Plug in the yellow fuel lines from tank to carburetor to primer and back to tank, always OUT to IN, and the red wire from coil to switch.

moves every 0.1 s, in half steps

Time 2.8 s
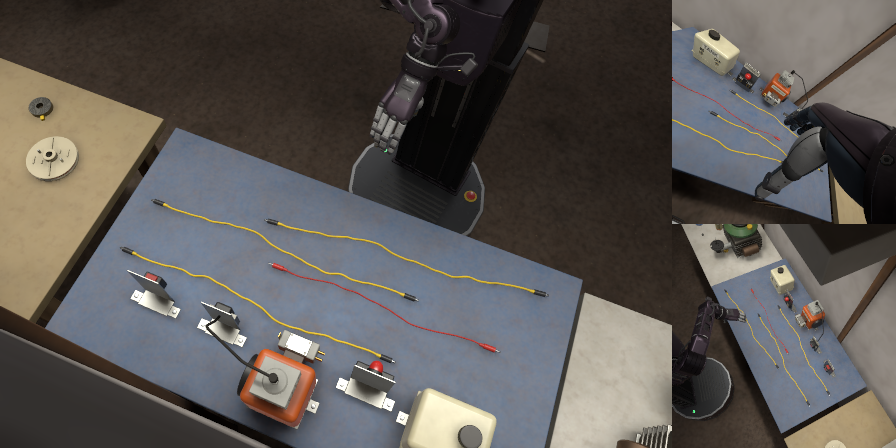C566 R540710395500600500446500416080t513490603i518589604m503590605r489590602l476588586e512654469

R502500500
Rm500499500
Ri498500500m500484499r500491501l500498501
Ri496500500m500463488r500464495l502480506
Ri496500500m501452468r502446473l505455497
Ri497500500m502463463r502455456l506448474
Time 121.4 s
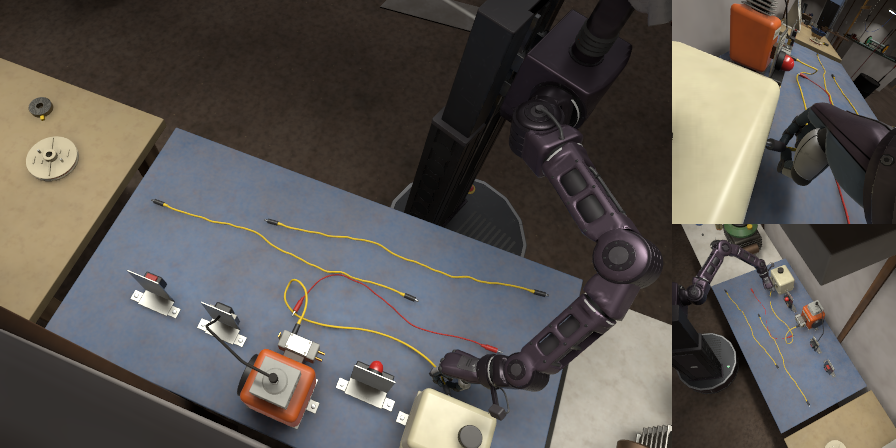C566 R565785288481595474418500557000t508532589i516543592m506538553r492536547l481535543e630704328

R496498492t508513493
hold
hold
hold
hold
R505498518t509512494i503488491
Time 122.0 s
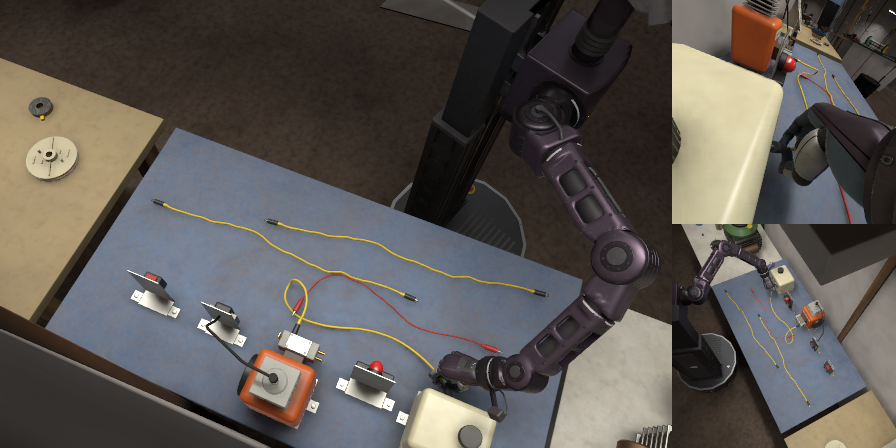C566 R565785287481595473417500557000t507532589i516543592m506538553r492536547l481535543e629704327

R510498535t508511495i502489492
R510496537i502490493
R510494527t507510495
R507492524t507508497i501492495
R507488522t507505498i501495496r499501499
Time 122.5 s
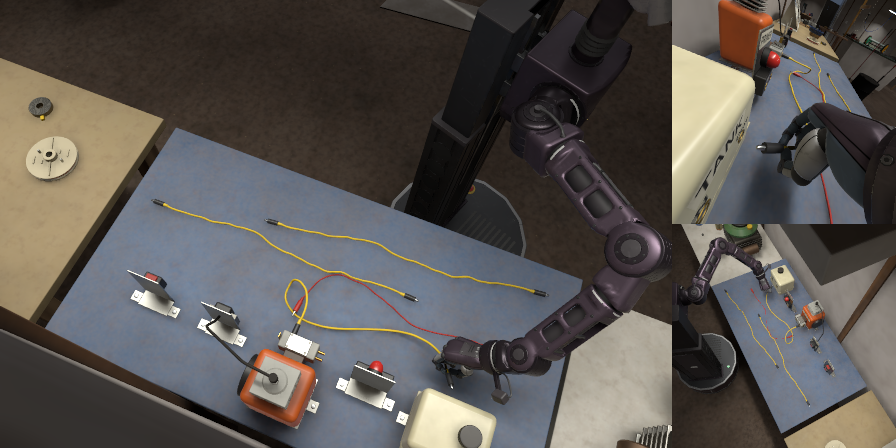C566 R567784295481595473417500556000t509532590i517543592m506538553r492536547l481535543e633700330

R505490514t506504499i500496497m500500501r499500500
Rl501500501
Rt505505498m500500502r500499501
hold
R502500506t504506498
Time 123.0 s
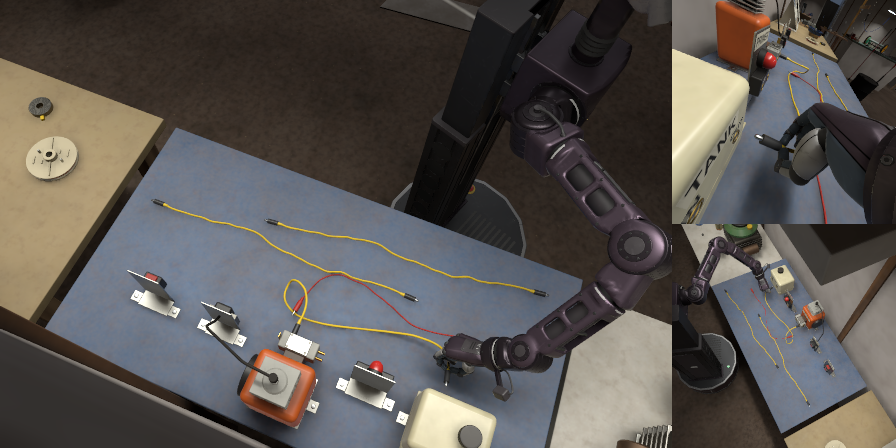C566 R568783296481595474418500557000t511530591i516544593m506538554r491535548l482535544e634699330

R509500521i502493496
R514506535498500502500t503507497
R514530531492500506500i501493496m500500499r500501500
R509554521486500509500
R503560510486500509500
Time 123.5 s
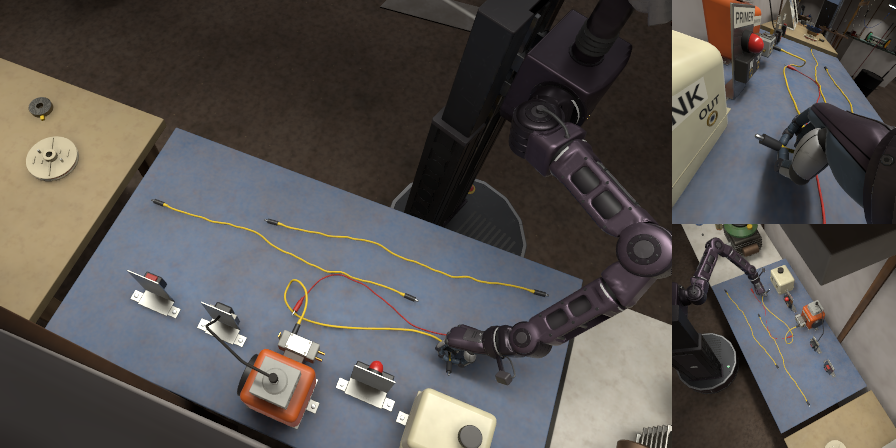C566 R570791302477592467417499556000t512531591i516544593m506538554r491536548l482535544e641705332

R500552504486500509500
R500540504490500507500
R502526504492500504500
R500512502t503504498i501497497m499500502r500499501l500500501
R500504502t503499499i500504498m500497504r500498504
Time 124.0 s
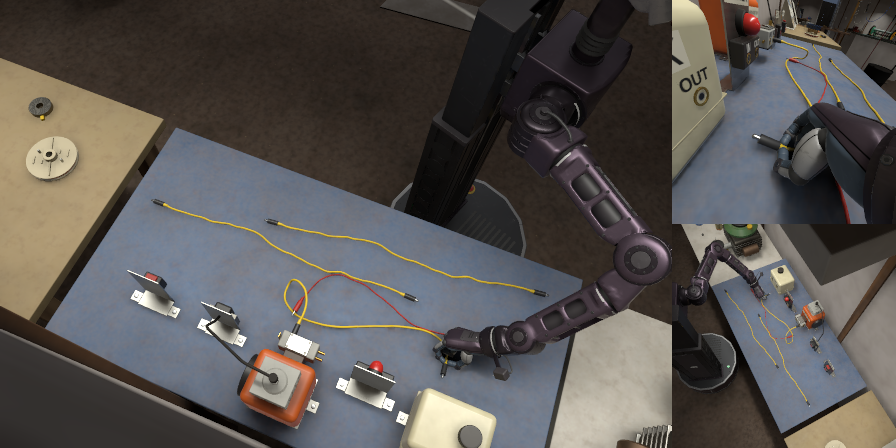C566 R570798302473588461418499557000t512530590i516545592m505538554r491536549l482535544e644716332

Rt502496500i499508499m500499504r500499503l500499504
Ri499508500m500500506r500499506l500499503
Rt502495501i499507501m500501505
Rt501495501i499503500r500500505l500500501
Rr500500504l500500501
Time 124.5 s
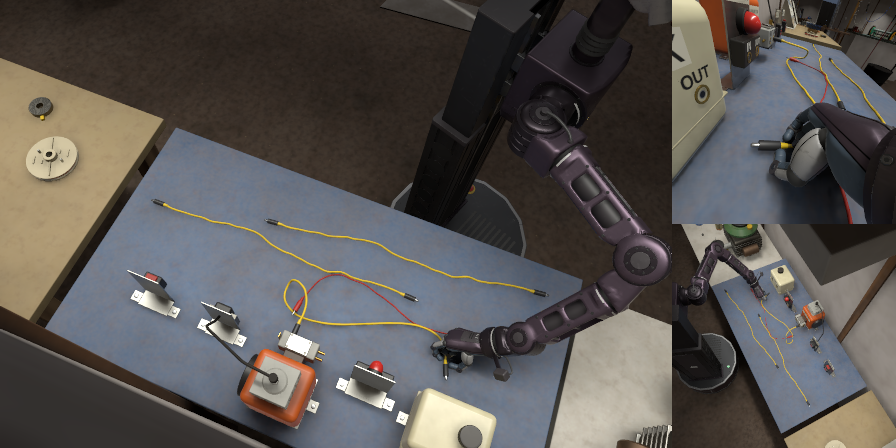C566 R570799302473588462418499557007t515525590i515554591m506537562r491533555l482534548e644716332

Rt500498501i500499500l500500501
Rt500499500i500499500l501499502
Rt500505498i501496498m500500499r500501499l501499501
Rt500509496i501492496m500500497r500500498l501500498
Rt501511496i502491496r500500497
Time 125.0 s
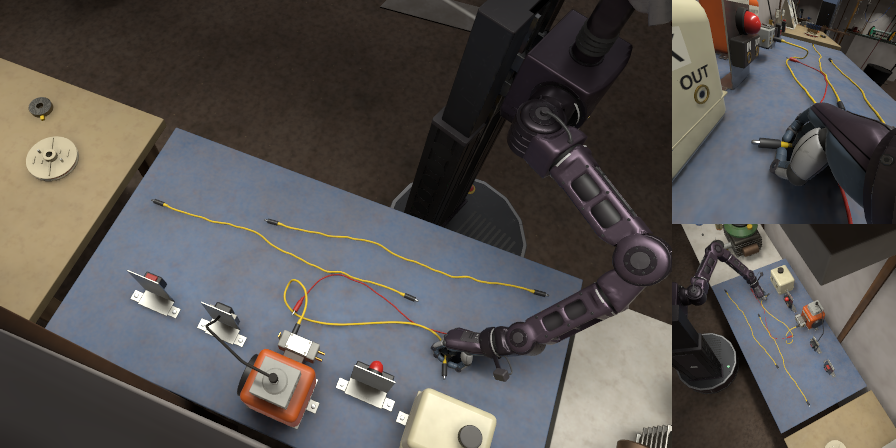C566 R570799302473588462418499557003t515528589i515550590m506537561r491533555l482533549e644716332

Rt501506498i501496498m500500497
Rt500503500i500498500m500500497r500500497l500500498
Rt500501500
R500500502500494500500i500499500m500500497l500500498
R500500506500482500500t500501500i500499500r500500498l500501499
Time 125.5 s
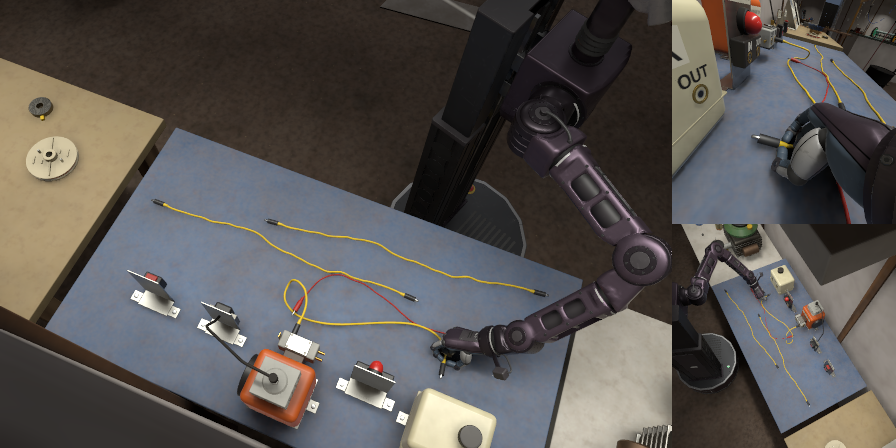C566 R570799302473588461417499555000t515530589i515549590m506537556r492533552l482533546e644716332

R500500506500482500500t501504499i501497500m500500499r500501498
Rt501506498i501494498l500501499
R500498504498498498500t501506497m500501499r500501498
Rt501507497i501494497m500501498l500501498
hold
